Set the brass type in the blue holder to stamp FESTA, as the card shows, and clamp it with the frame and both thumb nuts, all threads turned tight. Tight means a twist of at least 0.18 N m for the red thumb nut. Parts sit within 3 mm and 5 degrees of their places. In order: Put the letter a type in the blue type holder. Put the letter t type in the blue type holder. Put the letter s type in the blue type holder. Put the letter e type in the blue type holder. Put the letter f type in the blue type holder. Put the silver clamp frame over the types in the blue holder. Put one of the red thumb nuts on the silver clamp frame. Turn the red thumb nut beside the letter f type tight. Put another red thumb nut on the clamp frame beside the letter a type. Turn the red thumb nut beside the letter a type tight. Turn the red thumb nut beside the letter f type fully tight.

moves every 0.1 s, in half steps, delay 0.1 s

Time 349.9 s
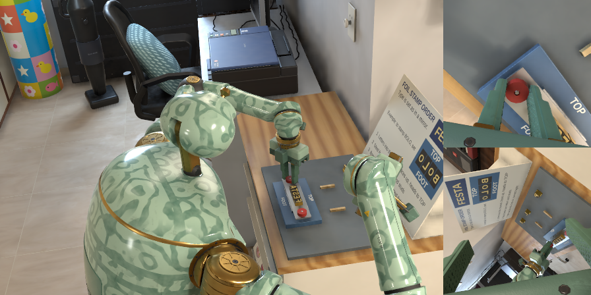C533 R568695501530567569445571455110e556710413 L525762606501600502562501422025e458697634

L500500497500614500500
L500500497500612500500
L500500497500612500500e501486499
L500500497500612500500
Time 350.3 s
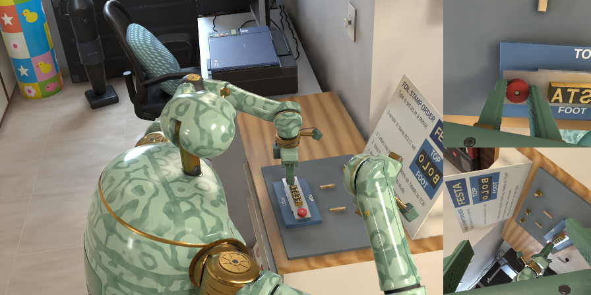C533 R568695501530567569445571455110e556710413 L525762606500600501484501401025e458695634

L500500497500612500500
L500500497500612497500
L500500497500614497500e503484497
L500500497501614499500
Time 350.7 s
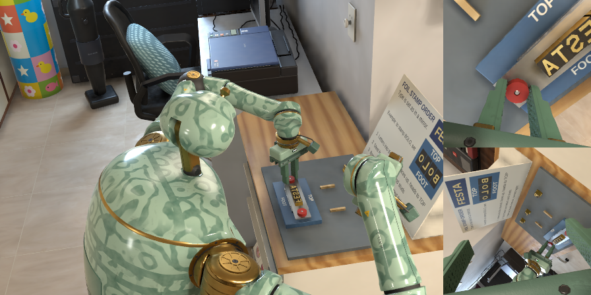C533 R568695501530567569445571455110e555710413 L525762606501600501416501446025e459693634

L502500496501612499500
L502500496500612500500
L503500497500612500500
L503500497501614499500
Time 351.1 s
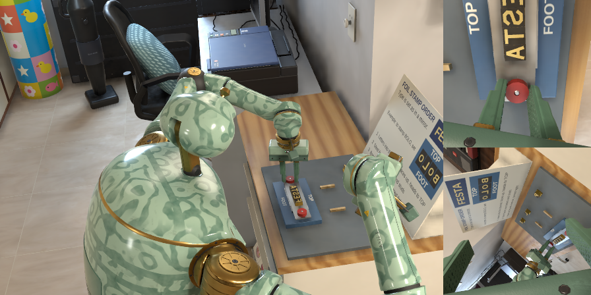C533 R568695501530567569445571455110e556710413 L525762606500600501403500526025e459690633

L503500497500614497500
L503500497500612497500e504486496
L503500497500606497500
L503500497499568499500
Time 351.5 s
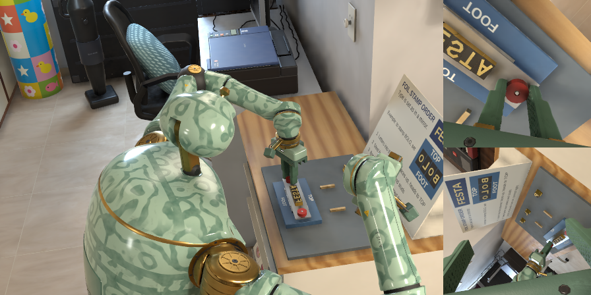C533 R568695501530566569445571455110e555710413 L525762606500600501454499589025e460687633

hold
hold
hold
L504498496500500497510
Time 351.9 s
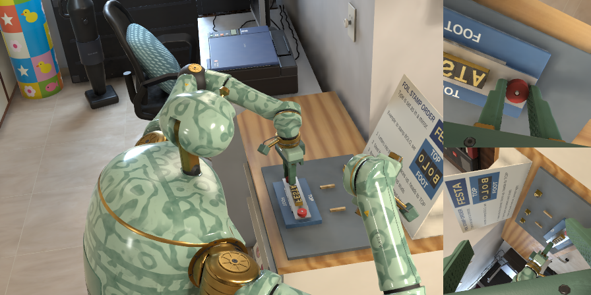C533 R568695501530567569445571455110e555710413 L525762606500600501473499596025e460686632

L504498496500500497508
L500500497
hold
L497500500500476500500
